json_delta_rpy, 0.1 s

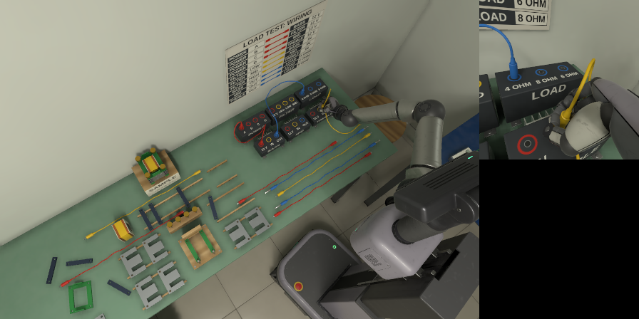R 562 -378 58, 57 28 -77, 46 -89 2, 0, tips 17 33 89, 16 41 90, 6 38 52, -8 36 47. Base. Camera 232 446 1329, 28 -28 -92, -69 -72 1

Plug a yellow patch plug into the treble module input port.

{"arm": {"thumb": {"thumb_x": 0.4, "thumb_y": 2.1, "thumb_z": -1.7}, "index": {"index_x": 0.5, "index_y": -2.0, "index_z": -1.7}}}
